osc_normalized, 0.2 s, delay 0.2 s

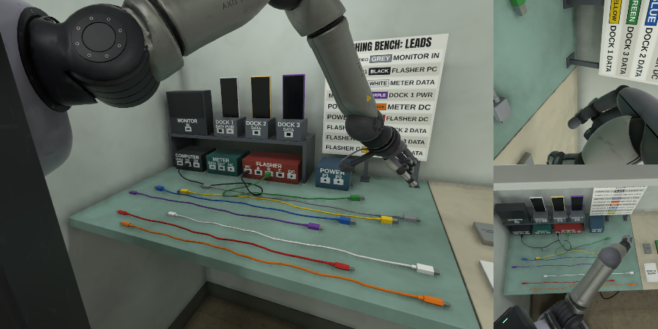R 181 -715 111, -38 -54 -75, 82 -57 -1, 18, tips 12 18 104, 13 61 105, 6 37 62, -8 34 55. Base. Camera -330 -268 362, 94 -13 -33, -16 -99 -5

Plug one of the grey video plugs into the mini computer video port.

[0.012, -0.006, -0.082, -0.003, -0.005, 0.001, 0.54, 0.000, 0.000, 0.000, 0.000, 0.000, 0.000, 0.000, 0.000, 0.000, 0.000, 0.000, 0.000, 0.000, 0.000, 0.000]
